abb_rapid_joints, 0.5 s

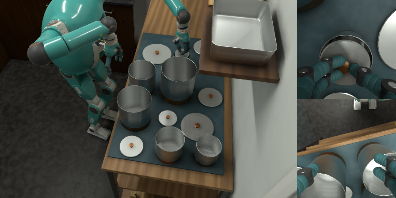R joints 126 89 -91 123 118 -91 -32, 353 -258 1114, 0 0 -100, 0 100 0, 82, tips 0 -50 146, 12 49 147, -12 49 147. L joints 110 38 -99 62 110 -76 18, 600 115 971, 5 1 -100, -91 42 -4, 5, tips 0 11 145, 12 -10 146, -12 -13 147. Torso joints 472. Base. Camera 844 -1069 2051, -22 57 -79, 93 36 0
T_ROB_R: MoveAbsJ [125.7,88.9,-90.9,122.5,118.3,-90.7,-32.2], vmax, fine, tool0;
T_ROB_R: g_MoveTo 82.3;
T_ROB_R: Set_thumb [0.0,-50.3,145.5];
T_ROB_R: Set_index [11.5,49.1,146.8];
T_ROB_R: Set_middle [-11.5,49.1,146.8];
T_ROB_L: MoveAbsJ [110.3,38.3,-98.8,62.1,110.1,-76.3,18.0], vmax, fine, tool0;
T_ROB_L: g_MoveTo 5.3;
T_ROB_L: Set_thumb [0.0,11.3,144.9];
T_ROB_L: Set_index [11.5,-9.5,146.3];
T_ROB_L: Set_middle [-11.5,-12.7,146.8];
Set_torso [471.7];
Set_base [0.0,0.0,0.0];

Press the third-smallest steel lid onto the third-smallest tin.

T_ROB_R: g_MoveTo 82.8;
T_ROB_R: Set_thumb [0.0,-50.9,145.6];
T_ROB_R: Set_index [11.5,49.4,146.8];
T_ROB_R: Set_middle [-11.5,49.4,146.8];
T_ROB_L: MoveAbsJ [109.2,38.4,-98.6,62.5,109.6,-75.1,18.1], vmax, fine, tool0;
T_ROB_L: g_MoveTo 0.0;
T_ROB_L: Set_thumb [0.0,-2.2,138.5];
T_ROB_L: Set_index [11.5,0.4,142.2];
T_ROB_L: Set_middle [-11.5,0.2,141.1];
Set_base [0.0,-0.1,0.0];
